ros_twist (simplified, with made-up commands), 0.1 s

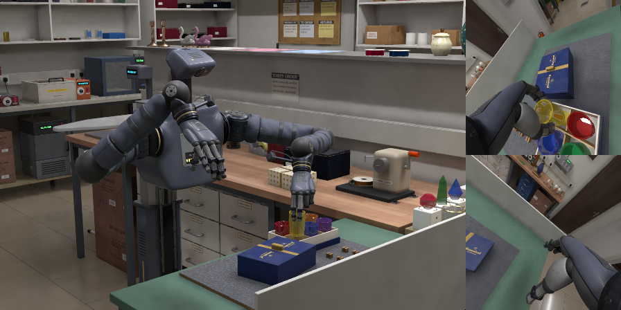R 549 -308 356, 0 0 -100, 100 0 0, 96, tips 15 -12 123, 21 106 124, 4 106 125, -13 107 122, -28 104 102. L 497 102 135, 0 0 -100, -68 73 0, 44, tips 15 -15 124, 24 -74 125, 6 -74 125, -10 -43 56, -22 -42 51. Base. Camera 1796 -1343 737, -73 66 -21, 67 74 -1

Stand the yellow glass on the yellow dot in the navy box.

right_twist: {linear: {x: 0.000, y: 0.000, z: 0.000}, angular: {x: 0.00, y: 0.00, z: 0.00}}
right_gripper: {position: 0.096}
right_thumb: {thumb_x: 0.000, thumb_y: 0.000, thumb_z: 0.000}
right_index: {index_x: 0.000, index_y: 0.000, index_z: 0.000}
right_middle: {middle_x: 0.000, middle_y: 0.000, middle_z: 0.000}
right_ring: {ring_x: 0.000, ring_y: 0.000, ring_z: 0.000}
right_little: {little_x: 0.000, little_y: 0.000, little_z: 0.000}
left_twist: {linear: {x: 0.000, y: 0.000, z: 0.000}, angular: {x: 0.00, y: 0.00, z: 0.00}}
left_gripper: {position: 0.030}
left_thumb: {thumb_x: 0.000, thumb_y: 0.000, thumb_z: 0.000}
left_index: {index_x: 0.000, index_y: 0.000, index_z: 0.000}
left_middle: {middle_x: 0.000, middle_y: 0.000, middle_z: 0.000}
left_ring: {ring_x: 0.000, ring_y: 0.000, ring_z: 0.000}
left_little: {little_x: 0.000, little_y: 0.000, little_z: 0.000}
cmd_vel: {linear: {x: 0.000, y: 0.000}, angular: {z: 0.00}}
